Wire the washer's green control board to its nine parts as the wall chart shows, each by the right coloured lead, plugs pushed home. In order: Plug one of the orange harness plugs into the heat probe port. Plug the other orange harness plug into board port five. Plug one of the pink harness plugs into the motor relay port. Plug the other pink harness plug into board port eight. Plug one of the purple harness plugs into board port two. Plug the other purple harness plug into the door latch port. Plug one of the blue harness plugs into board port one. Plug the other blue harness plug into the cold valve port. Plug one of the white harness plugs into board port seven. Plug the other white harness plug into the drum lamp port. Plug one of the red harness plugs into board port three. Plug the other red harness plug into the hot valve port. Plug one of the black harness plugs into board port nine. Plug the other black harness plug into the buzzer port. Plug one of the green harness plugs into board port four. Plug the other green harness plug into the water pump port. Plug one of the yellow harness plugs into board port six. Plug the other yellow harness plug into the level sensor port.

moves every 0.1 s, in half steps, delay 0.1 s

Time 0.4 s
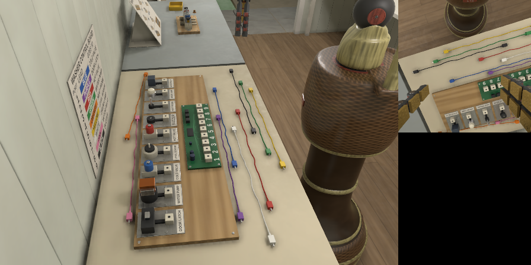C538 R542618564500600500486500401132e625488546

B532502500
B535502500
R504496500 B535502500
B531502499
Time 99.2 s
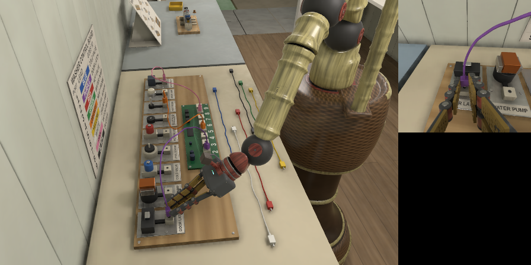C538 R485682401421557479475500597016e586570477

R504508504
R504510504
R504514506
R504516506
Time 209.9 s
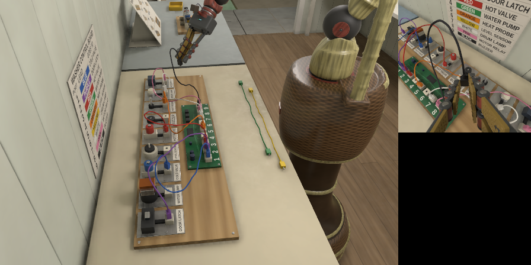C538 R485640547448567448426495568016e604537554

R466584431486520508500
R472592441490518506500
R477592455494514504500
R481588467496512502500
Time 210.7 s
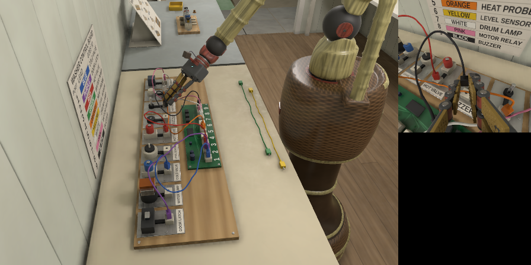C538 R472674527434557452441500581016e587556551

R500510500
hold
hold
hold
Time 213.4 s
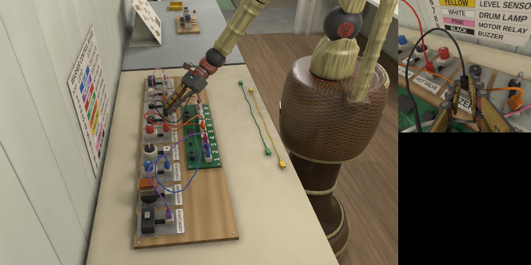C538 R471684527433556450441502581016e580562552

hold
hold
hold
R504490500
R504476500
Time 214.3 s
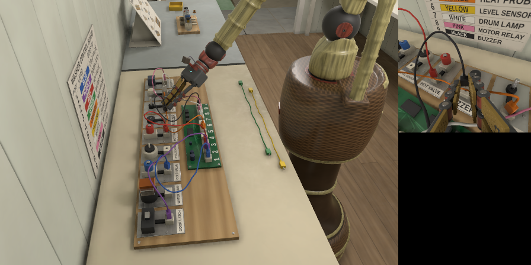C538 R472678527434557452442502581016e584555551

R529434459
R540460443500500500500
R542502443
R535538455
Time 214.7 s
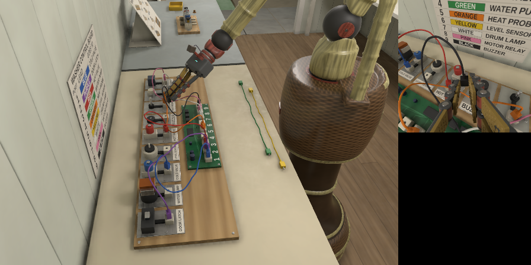C538 R478663518433557453443500582016e595546547

R514564486
R489568520
R471550545
R466524555
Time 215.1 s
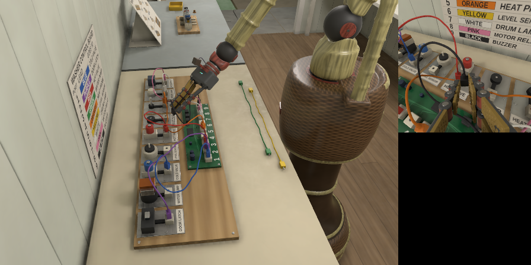C538 R482672513433557453442500582016e590552546

R470504553
R477498543
R483496530
R489496520
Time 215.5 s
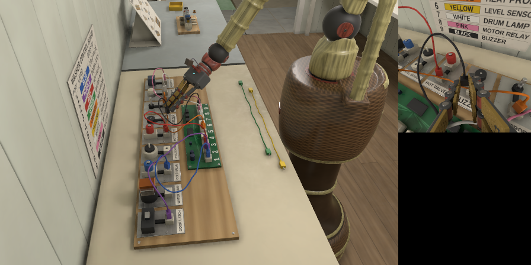C538 R474678524433557452442501581016e583555550

R496496510
hold
R502496502
hold
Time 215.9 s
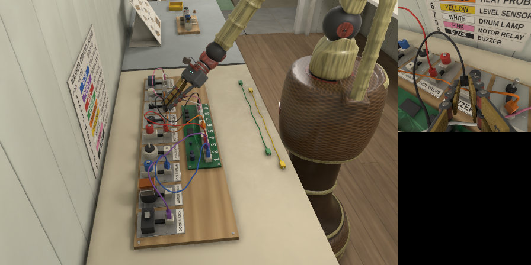C538 R472678526433557453442500582016e582556551

hold
R502486502
R502470502
R504448500
R504430496
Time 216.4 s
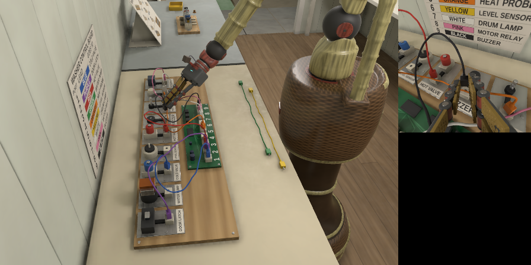C538 R472677527433557453442500582016e583554551

R508418490500500502500
R513414482
R525424469
R533444455
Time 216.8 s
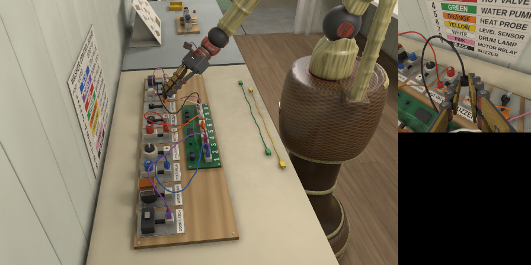C538 R473660525432556453443499582016e590544549

R538488447
R538532449
R527566467
R512578488
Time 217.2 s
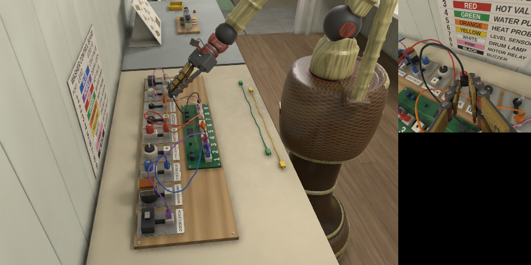C538 R480655515432557453443499582016e598541546

R496578512
R483570532
R475548547
R468526553
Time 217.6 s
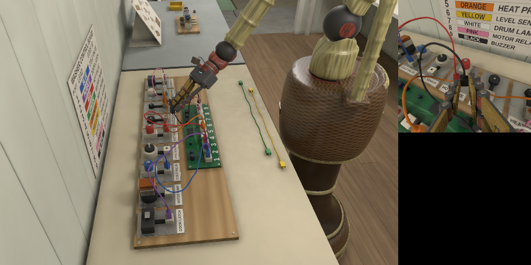C538 R480672514433557452442500582016e590552546

R471506549
R477500541
R483496530
R491496518
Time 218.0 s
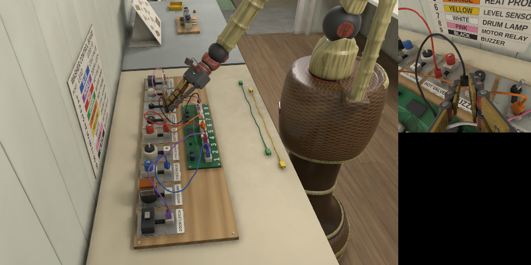C538 R473678525433556452442500582016e583555550

R496496510
hold
hold
hold
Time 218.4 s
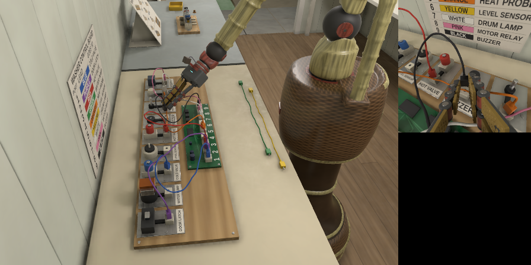C538 R471678527432557453442500582016e582556551

hold
R504498502498500500500
R504504500496500500500
R502508500496500500500
R502508502496500500500
R502506502
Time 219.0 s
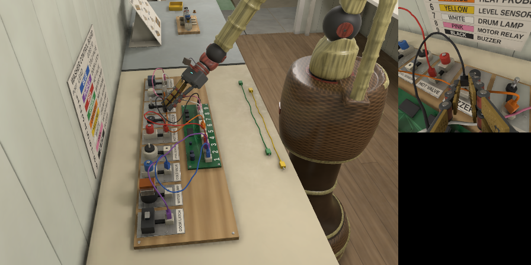C538 R471679527433556452443502582016e581557552

R504508502498500500500
R504508500
R502508500
R502508500
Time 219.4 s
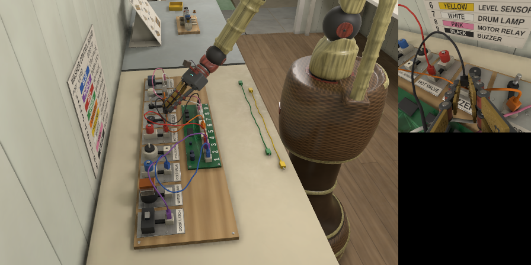C538 R472682527433555451443503582016e580559552

R504508502
R504508500
R506510500500500498500
R506512500
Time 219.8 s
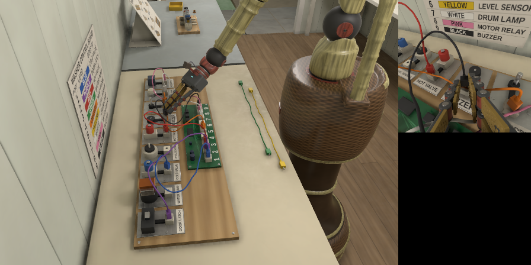C538 R471683527432555451443503582016e579560553

R506516500
R506518500
R508520498
R508520498
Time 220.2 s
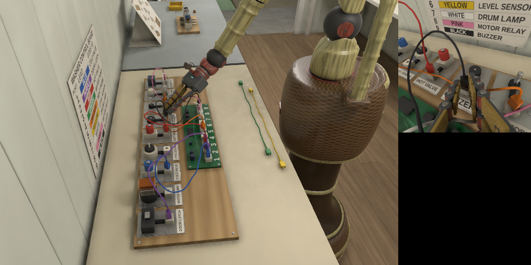C538 R471684527432554450442503582016e578562553

R508520498
R506514498
R506510498
R504506500
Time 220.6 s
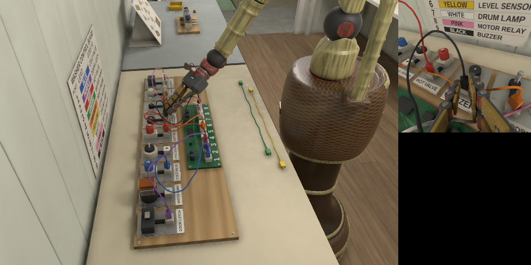C538 R471684527432554450442503582016e578562553

R504502500
hold
hold
R504492500
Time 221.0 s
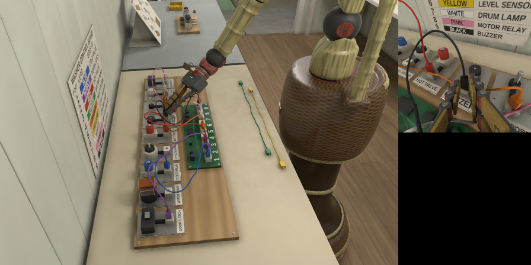C538 R471684527433555451443503582016e578561553

R504478500
R506454498
R506428498500500502500
R508416496
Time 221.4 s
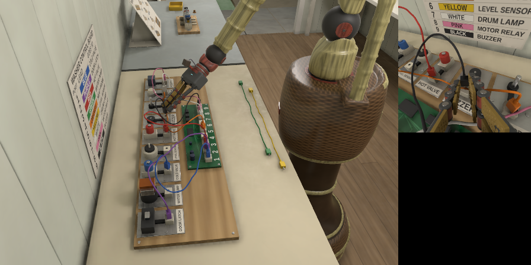C538 R471681527433556451443503582016e580558552

R508412494
R508412488502500502500
R513416480
R527430463
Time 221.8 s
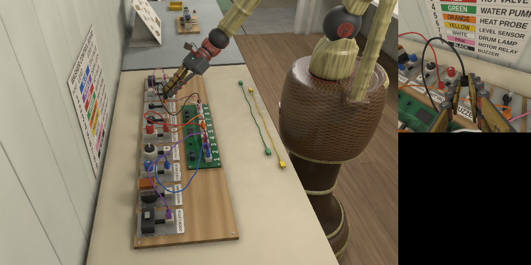C538 R473663525432555452443501582016e589546550

R538454449500500500500
R540498445
R533540453500500500500
R521570475
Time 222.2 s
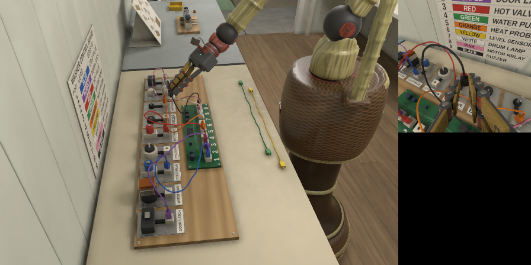C538 R481656514431556453444500583016e599539546

R506580496
R494578516
R483570534
R475546547
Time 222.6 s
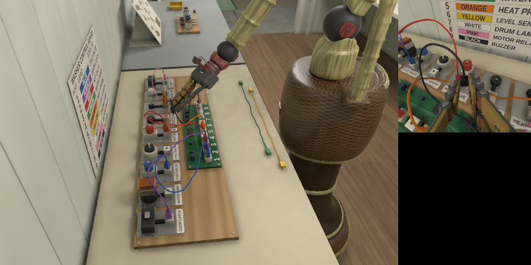C538 R481673513432556453443501582016e593550545

R470526555
R470506551
R477500541
R483496530
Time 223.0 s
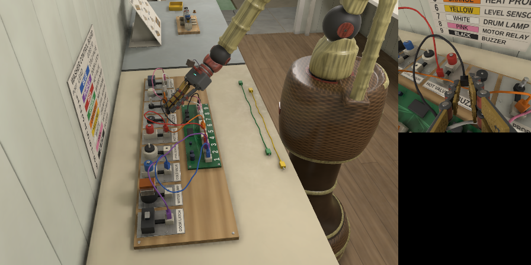C538 R475678522432556453443501582016e584556550

R489496520
hold
hold
hold
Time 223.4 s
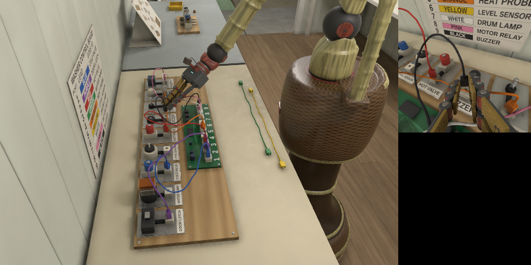C538 R472678526432556453444500583016e582556551

hold
hold
R502500502
R502504504496500500500
R502508504
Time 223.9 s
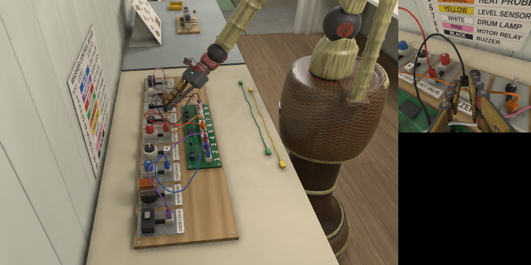C538 R472679526431556453444501583016e582556551

R500508502496500500500
R500506502
R502508502498500500500
R504508502
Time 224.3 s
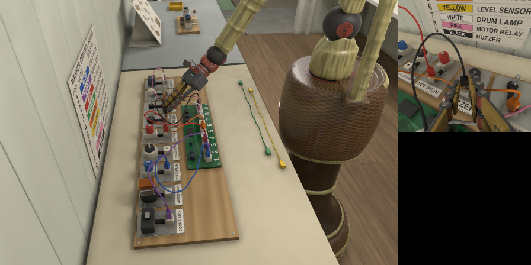C538 R471681527432555452444503583016e580558552

R504508500
R504506500
R504508500
R504510500500500498500
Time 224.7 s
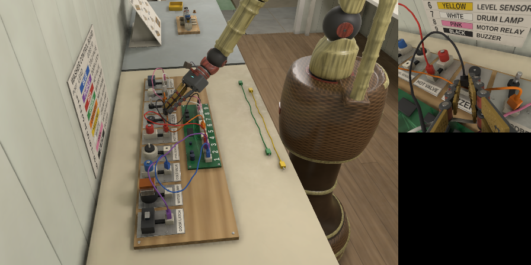C538 R472683527431554451444503583016e579560552

R506512500
R506516500
R506518500
R506520498
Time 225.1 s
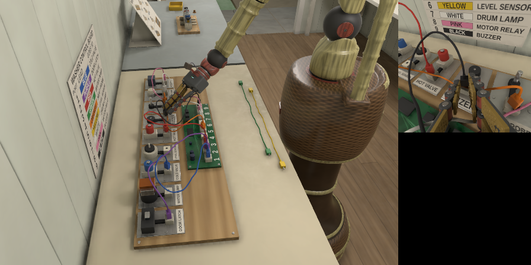C538 R472684527431553451444503583016e578561553

R506522498
hold
R506516498
R506510498
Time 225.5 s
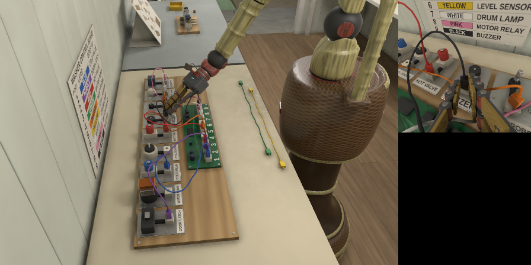C538 R472684527431553451444503583016e578562553

R504506500
R504504500
R504502500
hold
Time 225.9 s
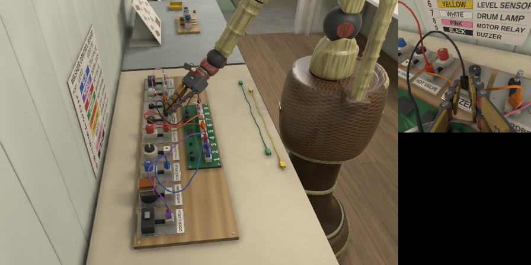C538 R471684527432554451444503582016e578561553

hold
R504498500
R504494500
R504484500
R506474500502500502500
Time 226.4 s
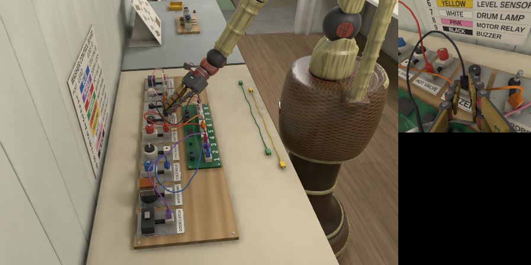C538 R471684527432555452444503583016e578560552

R506468500
R504468500502500504500
R502482500
R500490500
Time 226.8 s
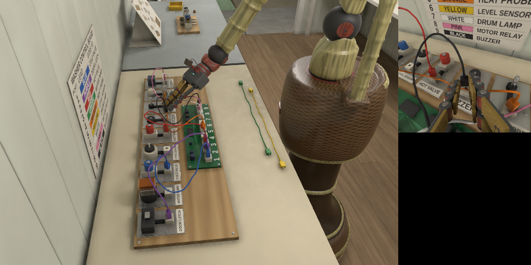C538 R472679527431555453444501583016e581557552

R500494502
hold
hold
hold
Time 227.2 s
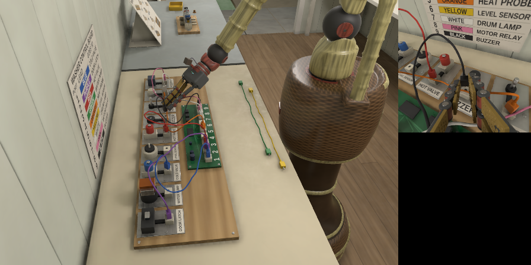C538 R472678526431555453444501583016e581556551

hold
R502490502
R502482502
R502470502
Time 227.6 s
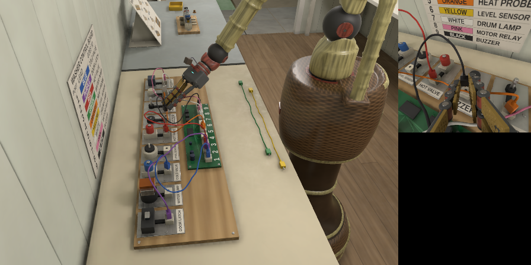C538 R472678527431554453444501583016e582556551

R502458500
R502452500
R502454500
R502460502
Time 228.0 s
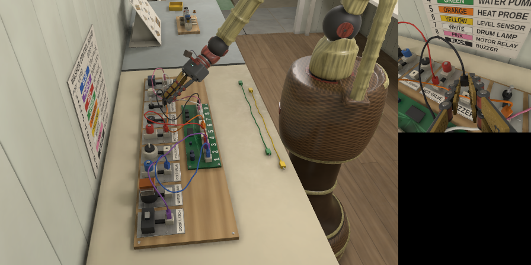C538 R472669526431555453444500583016e585551551

R502466502
R502478502
R502484502
hold
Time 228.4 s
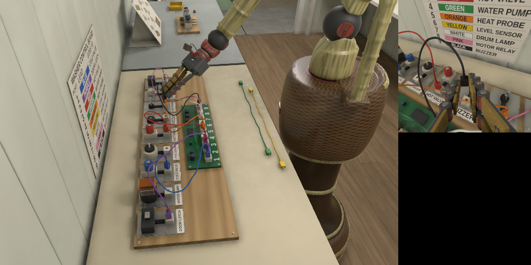C538 R472664526431555453444501583016e587547551

hold
hold
R500508492500500502500
R500520484
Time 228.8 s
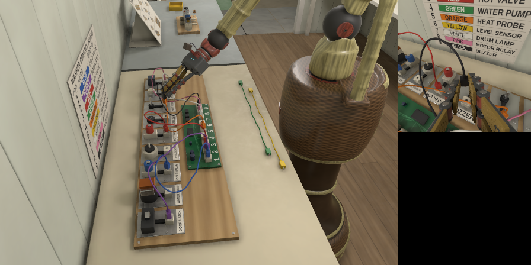C538 R472664526431554453444501583016e587546551

R501530476
R499534474
R501540476
R501542480
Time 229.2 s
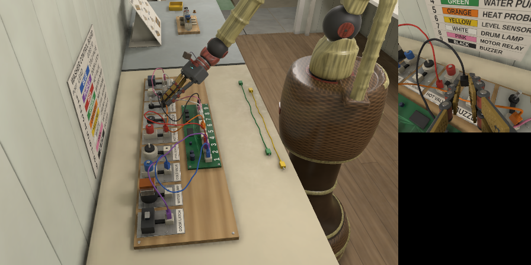C538 R471671521430554453444500583016e585551549

R502540486
R502536492
R502530498
R504524500
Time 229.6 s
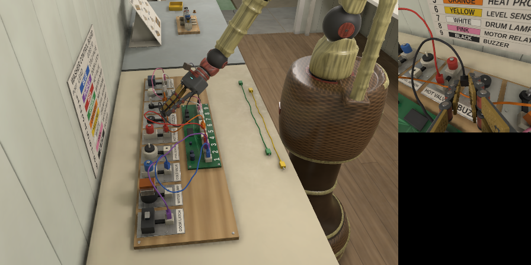C538 R471680518430554453444500583016e581558548

R506516502
R510508502
R518504505
R528504507
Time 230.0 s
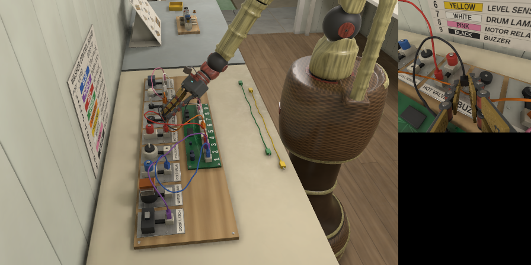C538 R471683518430554453444500583016e580560548

R534504509
R534504511
R530500513
R528500517500500502500
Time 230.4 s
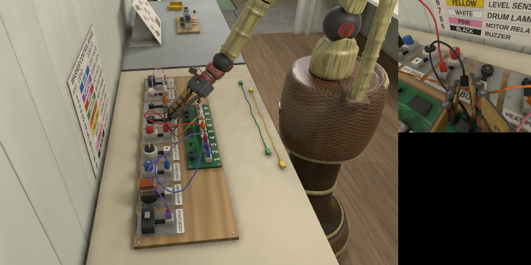C538 R476684519430555453444500583016e582559548

R523502519
R519504519
R511502518
R508502514
